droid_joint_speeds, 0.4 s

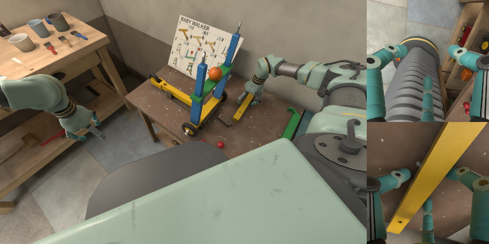R joints 62 68 -87 71 -114 76 130, 442 -562 18, 0 0 -100, 85 52 0, 62, tips 0 -39 146, 34 20 146, -34 19 146. L joints 105 41 -125 113 112 -73 -111, 452 217 148, 0 0 -100, 94 -33 0, 70, tips 0 43 147, 37 -21 146, -36 -21 147. Torso joints 389. Base. Camera 89 -26 648, 48 -19 -86, -37 -93 0

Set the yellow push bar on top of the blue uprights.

[0.00, 0.00, 0.00, 0.00, 0.00, 0.00, 0.00, 0.74, 0.000, 0.036, 0.000, -0.030, -0.016, 0.000, 0.030, -0.016, 0.000, 0.00, 0.00, 0.00, 0.00, 0.00, 0.00, 0.00, 0.51, 0.000, 0.000, 0.000, 0.000, 0.000, 0.000, 0.000, 0.000, 0.000, 0.000, 0.000, 0.000, 0.000]
